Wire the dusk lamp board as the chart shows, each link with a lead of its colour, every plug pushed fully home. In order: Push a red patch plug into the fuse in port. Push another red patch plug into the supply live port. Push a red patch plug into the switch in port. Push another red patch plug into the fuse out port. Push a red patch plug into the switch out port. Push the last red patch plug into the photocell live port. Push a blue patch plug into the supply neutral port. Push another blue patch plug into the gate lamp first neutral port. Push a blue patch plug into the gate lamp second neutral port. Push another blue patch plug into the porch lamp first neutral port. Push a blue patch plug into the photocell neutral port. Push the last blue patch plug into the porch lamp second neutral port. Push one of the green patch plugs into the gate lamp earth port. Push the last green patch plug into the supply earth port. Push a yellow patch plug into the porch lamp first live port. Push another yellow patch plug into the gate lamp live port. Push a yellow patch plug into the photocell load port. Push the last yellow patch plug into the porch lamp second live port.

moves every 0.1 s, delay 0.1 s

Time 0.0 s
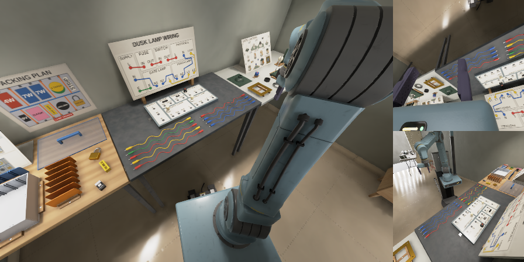C550 R580586366500600501404500474072e544520294

hold
B502500496
B507500486
B513500472
B519500459
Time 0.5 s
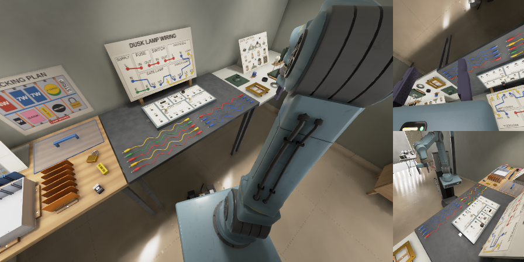C550 R580586366500600501404500474072e544520293

B525501448
B530503439
B533504432
B535506427
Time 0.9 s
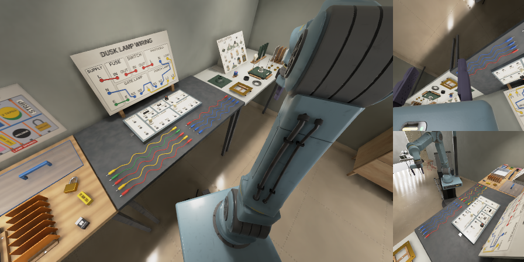C550 R580586366500600501404500474072e544520292

B534508427
B533509429
B530510434
B526511441
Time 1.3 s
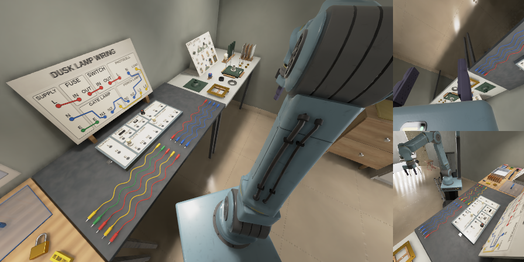C550 R580586366500600501404500474072e544520293

B520510451
B515508462
B510506475
B505503489
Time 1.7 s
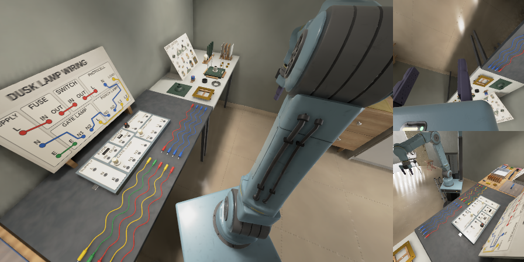C550 R580586366500600501404500474072e544520293

hold
hold
hold
hold
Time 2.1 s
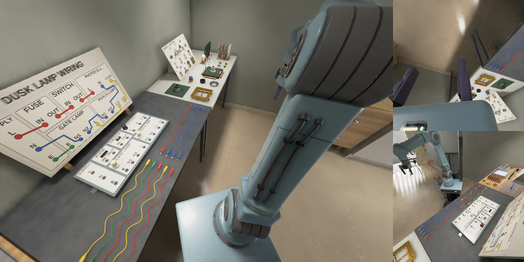C550 R580586366500600501404500474072e544520294

hold
hold
R489497497500501500460
R477495494500503500460
R464503491500504500460
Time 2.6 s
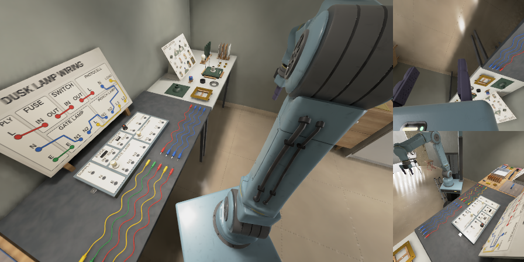C550 R576586365500600501403500475067e544519293

R457514490501506500465
R453519489501506500500
R454520488501506500500
R455523489502506500500
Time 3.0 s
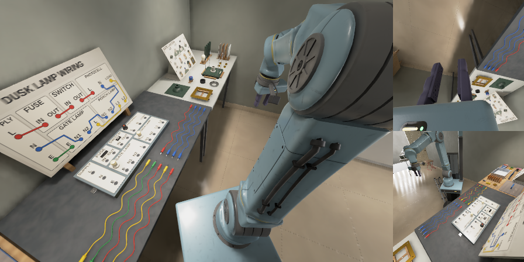C550 R557592360500600502401500483027e540518284

R455524489502506501500
R455524489502506501500
R456525490503506500500
R456525489504506500500
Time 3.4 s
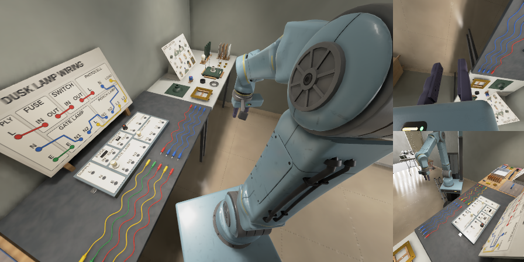C550 R537602355500600505400500493027e538517279

R456525489504506500500
R456525489504506500500
R456526490504506500500
R456526490504506500500
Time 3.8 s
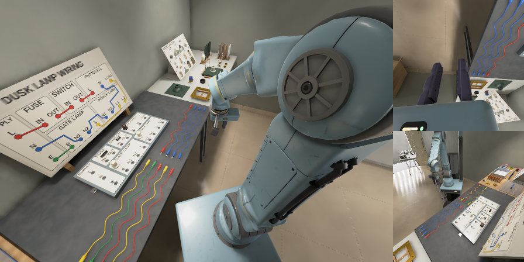C550 R518614350501599511400501502027e536517279

R457527490505507500500
R459526490506506500500
R460525490505506500500
R462524491505506500500
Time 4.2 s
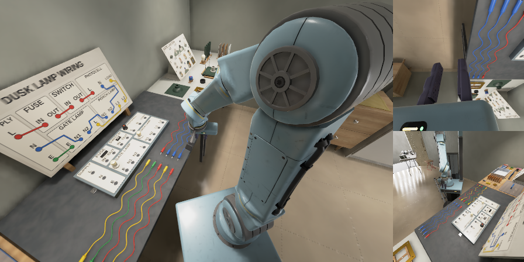C550 R499626345503598518401501511027e531518286

R464523491506506500500
R463524491506506499500
R462525491506506499500
R461526491507506499500
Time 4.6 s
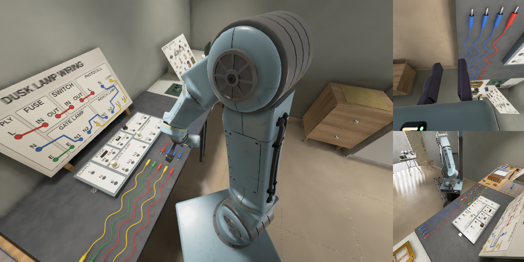C550 R483636341506596526402501520027e520521295

R460527490507506499500
R459528491508506498500
R459529491508506498500
R462528491508506498500
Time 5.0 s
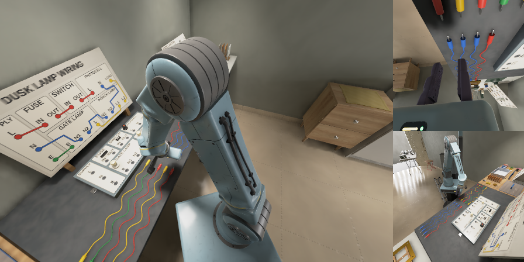C550 R465649336511593536404501528027e498529299

R468526492507505498500
R476522494506504499500
R484518496504503499500
R490513497502502499500
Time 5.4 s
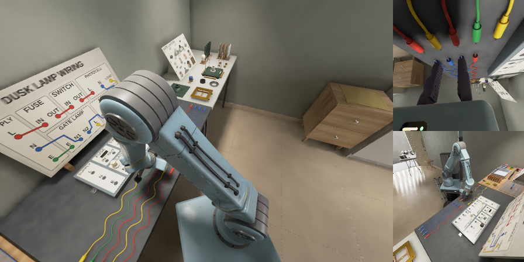C550 R452660333516589544406500535027e478540296

R496506499
hold
hold
R500506499
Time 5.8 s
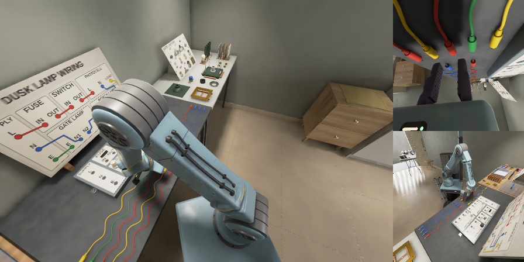C550 R450662332517588544407500536027e473544296

R499512498
R498514498
R499512499
R500509500
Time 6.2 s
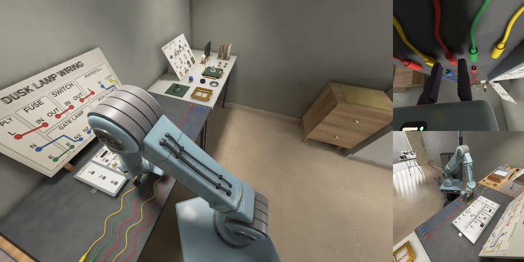C550 R450667332517588544407500536027e470547296

R500505500
R500502500
hold
R500500500500501500473
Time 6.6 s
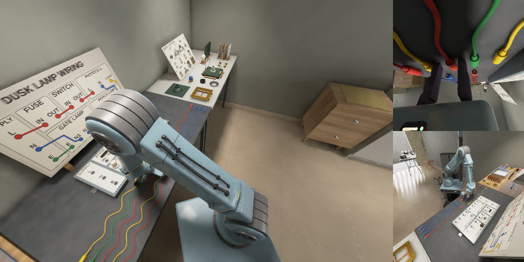C550 R450669332517588544407500536027e468548296

hold
hold
hold
hold
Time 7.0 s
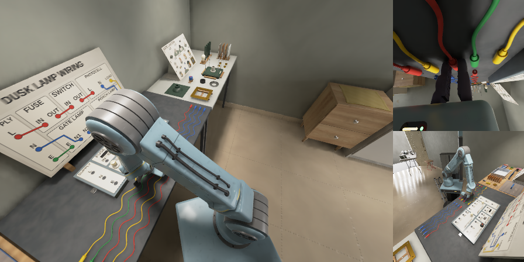C550 R450669332518588544407500537012e468549296

hold
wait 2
R501487500498500502500
R502473500494500503500
R505461499489500504500
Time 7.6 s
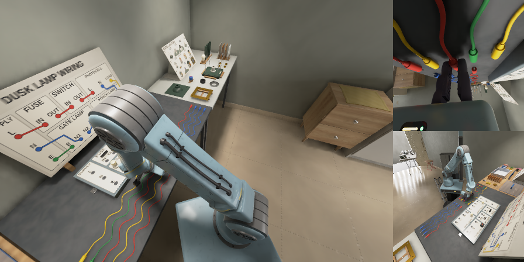C550 R450665332516589542407499537011e471547296

R507455498486500505500
R510450498485500506500
R511451498484501506500
R510451497484501507500
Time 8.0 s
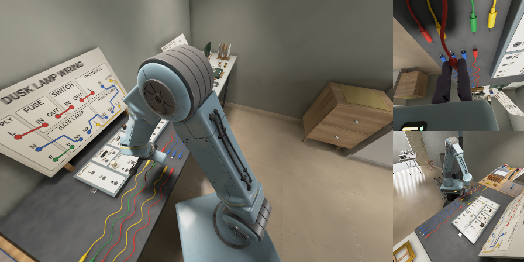C550 R453645331509597523407500537011e493532302

R510450498484501507500
R507450500484501507500
R500451504483502507500
R485460509483502507500
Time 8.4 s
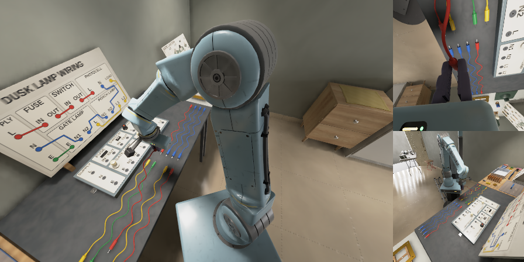C550 R457623331499600500408499539011e514524300

R469473514484501507500e497510528
R458491517484502507500
R454506517484503507500
R451517515484502508500
